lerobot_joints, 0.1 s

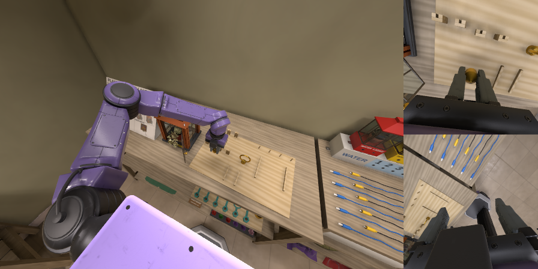R joints 167 17 -22 85 17 -91 48, 462 -479 400, 0 0 -100, -71 -71 0, 94. L joints 105 35 58 100 77 77 37, 499 143 107, 1 0 -100, -2 -100 0, 23. Torso joints 842. Base. Head 26 50. Camera 119 34 693, 58 28 -77, 44 -90 0
{"right_j1.pos": 166.8, "right_j2.pos": 16.8, "right_j3.pos": -22.4, "right_j4.pos": 84.8, "right_j5.pos": 16.7, "right_j6.pos": -91.1, "right_j7.pos": 48.4, "right_grip.pos": 100, "left_j1.pos": 105.4, "left_j2.pos": 35.1, "left_j3.pos": 58.2, "left_j4.pos": 100.1, "left_j5.pos": 76.9, "left_j6.pos": 77.4, "left_j7.pos": 36.9, "left_grip.pos": 25, "t1.pos": 841.7, "forward.pos": 0.0, "left.pos": 0.0, "turn_left.pos": 0.0, "pan.pos": 26.1, "tilt.pos": 50.0}

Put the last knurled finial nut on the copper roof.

{"right_j1.pos": 166.8, "right_j2.pos": 16.8, "right_j3.pos": -22.4, "right_j4.pos": 84.8, "right_j5.pos": 16.7, "right_j6.pos": -91.1, "right_j7.pos": 48.4, "right_grip.pos": 100, "left_j1.pos": 109.2, "left_j2.pos": 38.8, "left_j3.pos": 59.9, "left_j4.pos": 101.2, "left_j5.pos": 77.8, "left_j6.pos": 83.2, "left_j7.pos": 60.1, "left_grip.pos": 0, "t1.pos": 841.7, "forward.pos": 0.0, "left.pos": 0.0, "turn_left.pos": 0.0, "pan.pos": 26.1, "tilt.pos": 50.0}
